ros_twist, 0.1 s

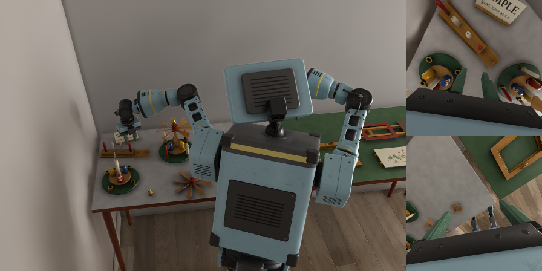R 449 0 316, 0 0 -100, 0 -100 0, 110. L 256 731 145, 4 5 -100, 76 -65 -1, 34. Base. Camera -1053 -118 1462, 72 25 -65, 31 -95 -3

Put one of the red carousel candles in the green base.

right_twist: {linear: {x: 0.000, y: 0.000, z: 0.000}, angular: {x: 0.00, y: 0.00, z: 0.00}}
right_gripper: {position: 0.110}
left_twist: {linear: {x: 0.104, y: 0.097, z: -0.068}, angular: {x: -0.10, y: 0.15, z: 0.10}}
left_gripper: {position: 0.034}
cmd_vel: {linear: {x: 0.000, y: 0.000}, angular: {z: 0.00}}
